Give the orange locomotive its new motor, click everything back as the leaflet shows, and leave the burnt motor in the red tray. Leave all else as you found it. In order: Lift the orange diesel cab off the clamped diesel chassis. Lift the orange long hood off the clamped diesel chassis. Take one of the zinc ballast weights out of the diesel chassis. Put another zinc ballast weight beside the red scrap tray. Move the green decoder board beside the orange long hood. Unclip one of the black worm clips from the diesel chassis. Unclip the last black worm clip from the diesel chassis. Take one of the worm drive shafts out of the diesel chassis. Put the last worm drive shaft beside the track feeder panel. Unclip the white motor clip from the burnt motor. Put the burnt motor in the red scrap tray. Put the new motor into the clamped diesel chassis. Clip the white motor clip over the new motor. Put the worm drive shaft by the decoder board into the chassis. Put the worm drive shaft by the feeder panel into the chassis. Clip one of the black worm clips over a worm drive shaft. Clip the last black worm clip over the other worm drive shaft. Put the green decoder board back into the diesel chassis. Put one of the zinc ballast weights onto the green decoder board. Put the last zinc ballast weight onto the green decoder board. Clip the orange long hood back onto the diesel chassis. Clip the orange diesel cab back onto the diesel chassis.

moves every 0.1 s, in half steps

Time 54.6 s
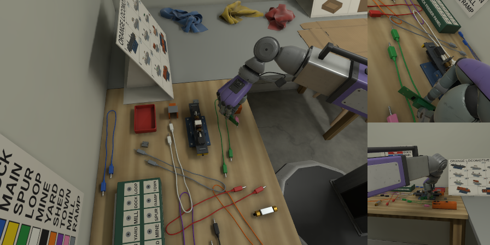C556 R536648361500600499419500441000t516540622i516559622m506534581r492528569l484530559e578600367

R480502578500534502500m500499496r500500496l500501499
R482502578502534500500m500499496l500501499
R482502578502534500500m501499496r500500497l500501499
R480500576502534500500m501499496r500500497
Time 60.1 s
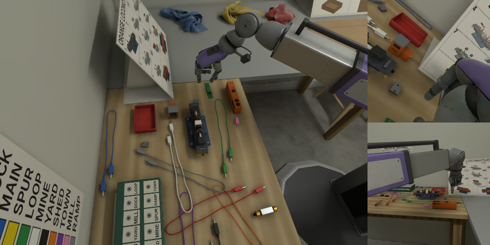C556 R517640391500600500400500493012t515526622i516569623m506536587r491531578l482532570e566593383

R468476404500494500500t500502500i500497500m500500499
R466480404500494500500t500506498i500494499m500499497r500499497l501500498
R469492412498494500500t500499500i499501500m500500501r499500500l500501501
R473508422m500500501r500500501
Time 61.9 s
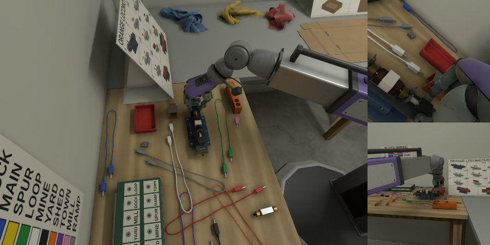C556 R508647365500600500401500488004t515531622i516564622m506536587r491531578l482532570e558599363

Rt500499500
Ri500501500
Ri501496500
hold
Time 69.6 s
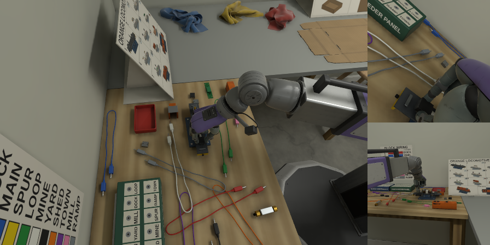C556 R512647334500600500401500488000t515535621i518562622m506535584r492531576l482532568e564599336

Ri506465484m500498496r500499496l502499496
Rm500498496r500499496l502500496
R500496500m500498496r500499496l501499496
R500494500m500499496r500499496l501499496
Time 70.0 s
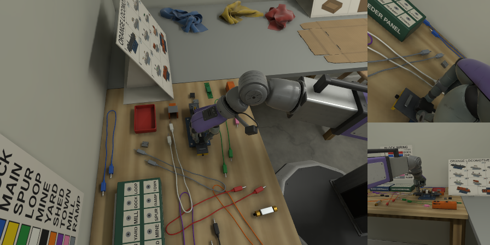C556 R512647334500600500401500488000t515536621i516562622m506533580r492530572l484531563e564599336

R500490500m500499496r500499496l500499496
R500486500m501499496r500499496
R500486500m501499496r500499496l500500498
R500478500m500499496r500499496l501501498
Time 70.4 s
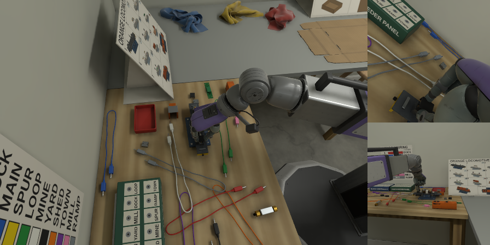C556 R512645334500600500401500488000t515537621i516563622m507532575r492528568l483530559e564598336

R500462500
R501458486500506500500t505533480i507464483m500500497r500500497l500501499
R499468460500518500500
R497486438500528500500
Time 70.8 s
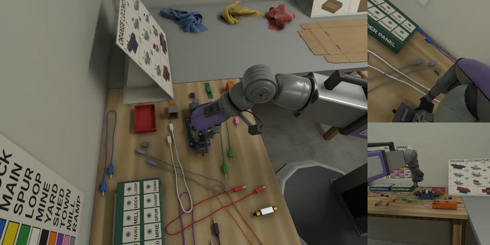C556 R512637328500600500400500496000t515537621i516563622m507532572r492528565l483531557e564592331

R496502426500532500500t506533480m500501498r500501498
R499522434500528500500
R501550458500518500500
R501568482500508500500
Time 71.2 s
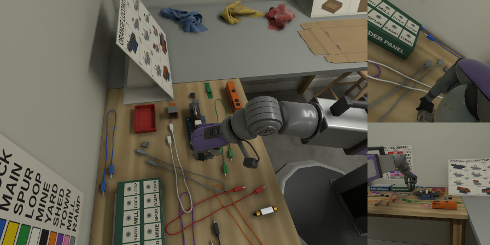C556 R511645317500600500401500513000t515537621i516563622m507532570r492529564l483531557e564596317

R500570494
R500558500
R502542502
R502526502
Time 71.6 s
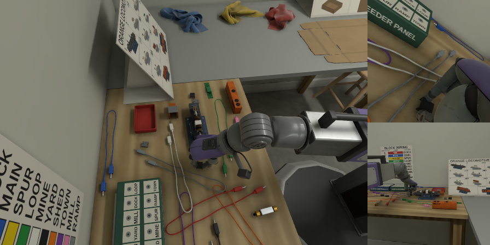C556 R511656316500600500401500514000t515537621i516563622m507532570r492529564l483531557e564606316

hold
hold
Rt505526487i505471489
Rt501509497i501490498
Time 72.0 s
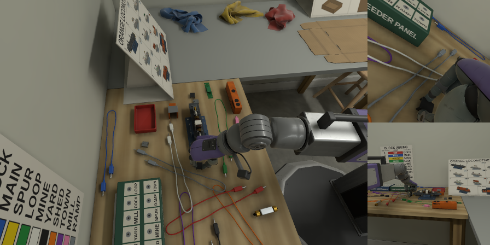C556 R511657316500600500401500514000t515537621i516563622m507532570r492529564l483531557e564607316

R502500500500498500500t500499500i500501500r500499500
Rr500500499
Rt500499500i501500500r500500499
Rt500498500r500501500
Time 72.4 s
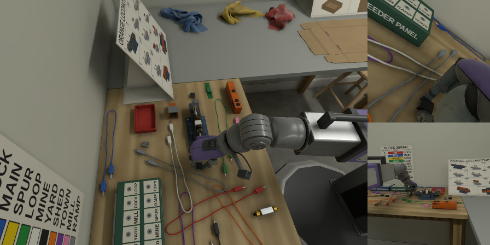C556 R511657316500600500401500513000t514536620i516567623m507532570r492529564l483531557e564607316

R502498502t500496500i500501500
R500494502t500496500
R500476502t500497500
R502454500t501496501i500502500m500500503r500500503l500500502
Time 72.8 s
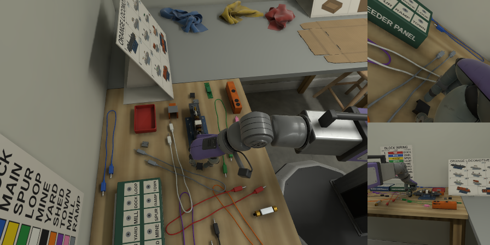C556 R511654316500600500401500513003t514532621i516567623m507532570r492529565l483531557e564606316

R502430500t500495501i499503500m499502511r499499506l500500508
R500422506t500495501m499501508r499501510l500499508
R499436534500496500500i499501500m500500508l500500505
R497458564500490500500i500499500m500501506r500502505l500500502
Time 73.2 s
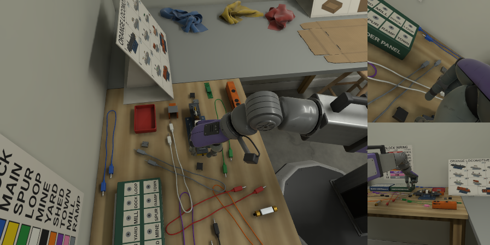C556 R511640321500600500401500511010t514527622i515570623m507533580r492530575l483531564e564594318

R497478591500484500500i500498500r500502503l499502506
R496492603500482500500t501500500
R497498609500482500500m500501503
R497498609500484500500m500501502
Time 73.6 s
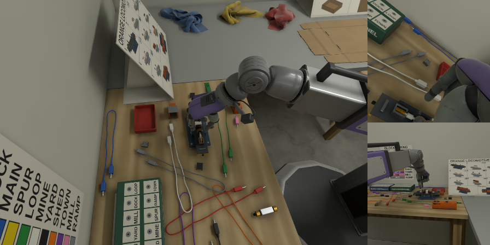C556 R510638339500600500400500499010t515526622i515568623m507534584r492532578l482532570e562592338

R497500607500484500500m500501502
R496504599500484500500m500502501
R498524570500488500500
R499542538
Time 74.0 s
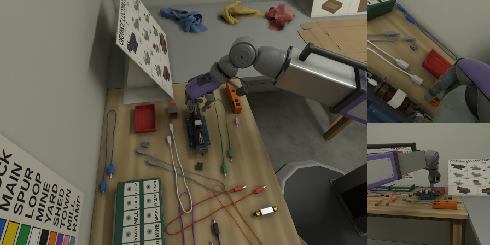C556 R509642360500600499401500488011t515526622i515568623m507536586r492532578l482532570e559594357

R501542514
R502532504
R502516500
hold
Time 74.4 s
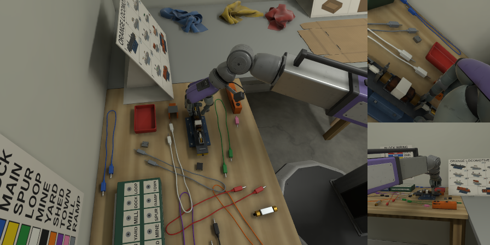C556 R509648361500600500401500488011t515526622i515568623m507537586r492532578l482532570e559600359

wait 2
Rt500503500i500499500
Rt500504500i500498500
Rt500504500i500498500
Rt500504500i500497500
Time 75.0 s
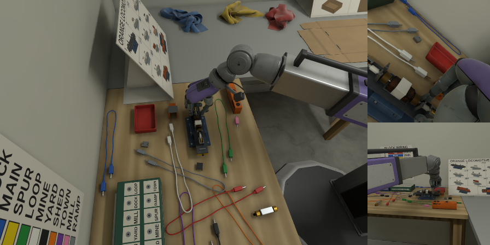C556 R509648361500600500401500488008t515529622i515567623m507537586r492532578l482532570e559600359

Rt500503500i501497499
Rt500503500i501496499
Rt499503500i500498500
Rt499503501i499503501
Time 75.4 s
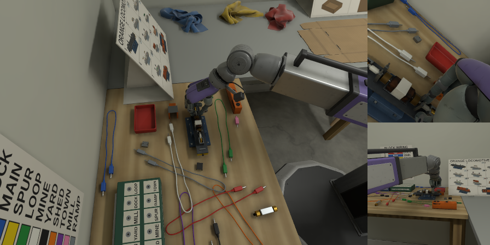C556 R509648361500600500401500488001t515533622i516563622m507537586r492532578l482532570e559600359

Rt500504500i500503500
Rt500504500i500499500
Rt500505500i500498500
Rt500504500i499500500
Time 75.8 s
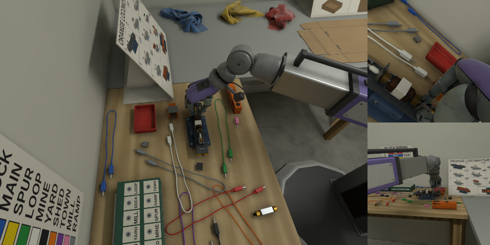C556 R509648361500600500401500488000t515538622i516564622m507537586r492532578l482532570e559600359

Rt500504500i500499500
Rt500504500i501496500
Rt500505499
Rt500504499i501495499
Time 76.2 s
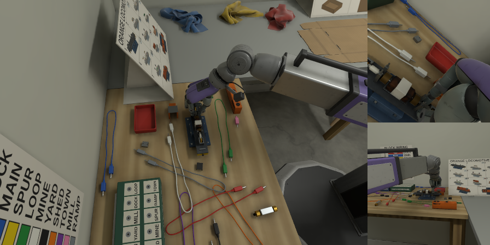C556 R509648361500600500401500488000t515540623i516561622m507537587r492532578l482532570e559600359

Rt500502499i500499500
Rt500507497i500495499m500498498r500499499l501500499
Rt501510496i501492498m500498496r500499496l502499496
Rm500498496
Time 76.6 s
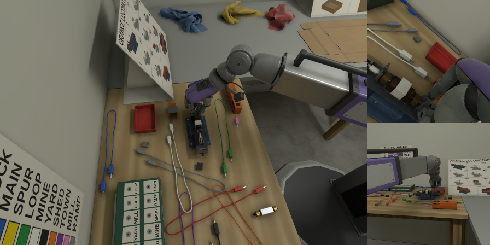C556 R509648361500600500401500488000t515541622i516560622m506537586r492531577l482532569e559600359

Rt500510496i501492498m500498496r500499496l502499496
Ri501492498m500498496r500499496l501499496
Rm500498496r500499496l501499496
Rm500498496r500499496l501499496
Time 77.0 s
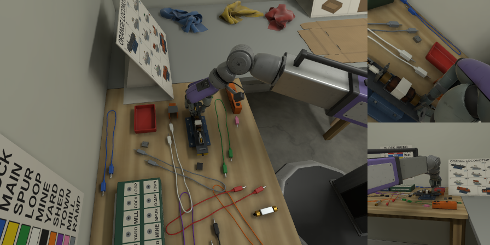C556 R509648361500600500401500488000t515541622i516559622m506536584r492530572l483530563e559600359

Rm500498496r500499496l501500496
hold
Rm500499496r500499496
R500496500m500499496r500499496l500500498
R500494500
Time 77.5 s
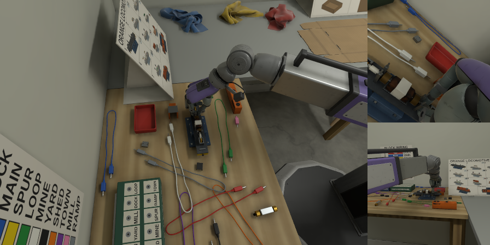C556 R509647361500600500401500488000t515541622i516559622m506535580r492528567l484530558e559599359

R502490500m501499496r500500496l500501499
R502488500t500506498i501496499m501499496r500501498l500501501
R500488500l500501503
R500486500m500498498r499501501l500500504
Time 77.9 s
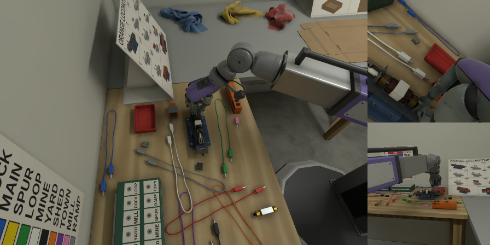C556 R509646361500600500401500488000t515541622i516560622m507535577r492529565l483531557e559598359

R502474500t500505498r499501502l501500504
R502456500
R501446512
R498446530
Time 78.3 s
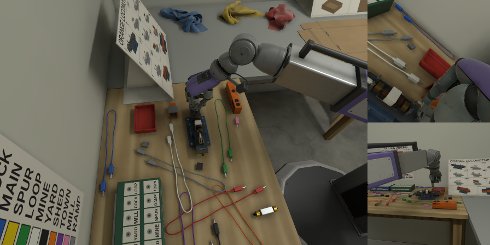C556 R509638361500600500401500488000t515541622i517559622m507534576r492530568l483531560e559591359

R497468558
R495502587
R494528603
R495536609t501507498i500494499
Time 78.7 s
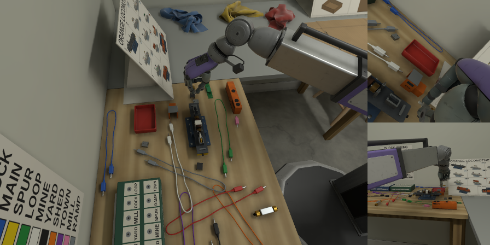C556 R508637378500600499401500488000t515541622i517559622m507534576r492530568l483531560e557590374

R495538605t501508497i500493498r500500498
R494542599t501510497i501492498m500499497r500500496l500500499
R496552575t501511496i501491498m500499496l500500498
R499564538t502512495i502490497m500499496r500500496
